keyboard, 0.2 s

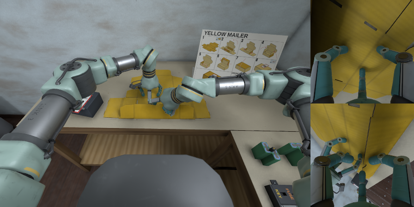R 24 456 409, -38 80 46, -41 30 -86, 41, tips 0 -30 132, 22 12 130, -26 15 133. L -27 500 494, 1 100 0, -86 1 51, 77, tips 0 47 146, 40 -23 146, -40 -23 147. Base. Head 0 48. Camera 518, 0 74 67, 100 0 0

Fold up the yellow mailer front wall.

R> d1 f1 w1 index 1 1 1 L> z8 index 1 0 0 middle -1 -1 -1
